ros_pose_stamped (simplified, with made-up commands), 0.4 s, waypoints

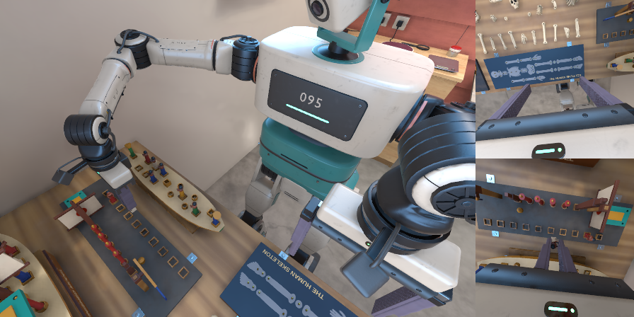R 476 -315 94, 1 0 -100, -1 -100 0, 18. L 371 190 266, 0 0 -100, 0 -100 0, 128. Base. Camera 560 134 644, -55 -42 -72, -63 78 3
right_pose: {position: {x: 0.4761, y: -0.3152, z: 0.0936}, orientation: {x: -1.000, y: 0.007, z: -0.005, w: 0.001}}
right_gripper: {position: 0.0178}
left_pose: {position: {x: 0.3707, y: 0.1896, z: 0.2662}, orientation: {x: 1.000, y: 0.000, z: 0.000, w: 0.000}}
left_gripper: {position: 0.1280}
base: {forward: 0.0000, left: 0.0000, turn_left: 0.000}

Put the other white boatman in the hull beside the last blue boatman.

right_pose: {position: {x: 0.4053, y: -0.3724, z: 0.1358}, orientation: {x: -1.000, y: 0.003, z: 0.000, w: -0.011}}
right_gripper: {position: 0.0000}
left_pose: {position: {x: 0.3705, y: 0.1896, z: 0.2663}, orientation: {x: 1.000, y: 0.001, z: 0.000, w: 0.000}}
base: {forward: 0.0000, left: -0.0001, turn_left: 0.000}
